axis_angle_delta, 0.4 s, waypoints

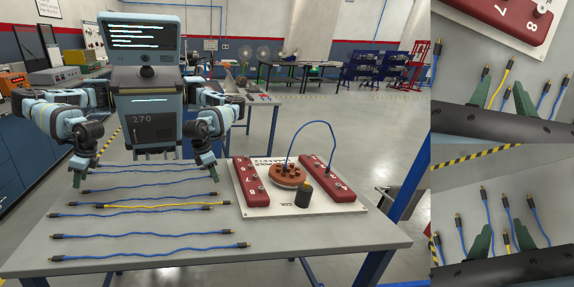R 518 -263 124, -7 -34 -94, -99 17 1, 41. L 595 223 122, 8 34 -94, 100 0 8, 40. Base. Camera 1269 29 604, -86 25 -44, 26 96 3

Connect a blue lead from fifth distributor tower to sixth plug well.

right position: 3.0 -9.3 -5.6; rotation: -0.99 0.17 0.01 28.7
left position: 4.3 -4.6 -5.5; rotation: 0.97 0.07 -0.23 28.9
base: 0.0 0.0 0.0
